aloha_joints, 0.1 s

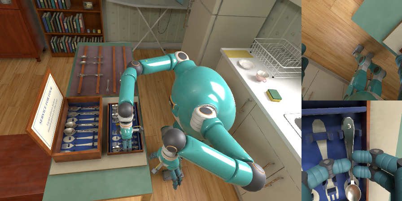R joints 127 12 -79 68 102 -70 -7, 453 244 31, -2 31 -95, 1 95 31, 1, tips 0 -10 129, 12 8 131, -12 8 130. L joints 121 126 -68 120 -62 108 -28, 319 440 186, -1 0 -100, 57 -82 -1, 126, tips 0 75 145, 12 -74 147, -12 -74 147. Torso joints 365. Base. Camera 485 718 914, -17 -66 -73, -98 14 10
[2.120, 2.192, -1.179, 2.088, -1.087, 1.882, -0.493, 1.00, 0.000, 0.075, 0.145, 0.012, -0.074, 0.147, -0.012, -0.074, 0.147, 2.219, 0.209, -1.385, 1.185, 1.773, -1.220, -0.131, 0.00, 0.000, -0.010, 0.129, 0.012, 0.008, 0.131, -0.012, 0.008, 0.130, 0.365, 0.000, 0.000, 0.000]

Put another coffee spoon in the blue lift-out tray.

[2.120, 2.192, -1.179, 2.088, -1.087, 1.882, -0.493, 1.00, 0.000, 0.075, 0.145, 0.012, -0.074, 0.147, -0.012, -0.074, 0.147, 2.220, 0.209, -1.385, 1.185, 1.773, -1.220, -0.130, 0.00, 0.000, -0.010, 0.129, 0.012, 0.008, 0.130, -0.012, 0.008, 0.130, 0.365, 0.000, 0.000, 0.000]
